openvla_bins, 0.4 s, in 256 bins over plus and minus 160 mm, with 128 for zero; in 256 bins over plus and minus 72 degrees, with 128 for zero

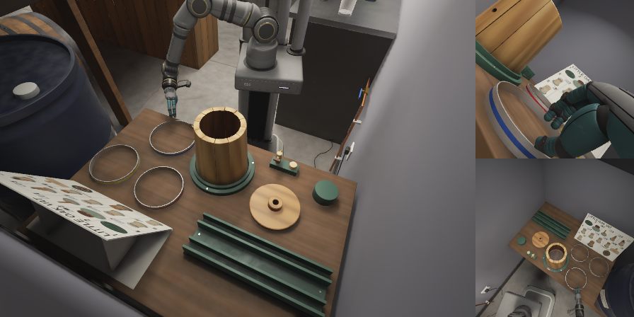R -268 -184 1073, 4 97 25, 8 24 -97, 19, tips 13 23 104, 20 55 105, 5 55 105. Base. Camera 1557, 2 -63 -78

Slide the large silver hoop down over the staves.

128 142 147 128 128 128 63 128 128 128 128 128 128 128 128 128 128 128 128
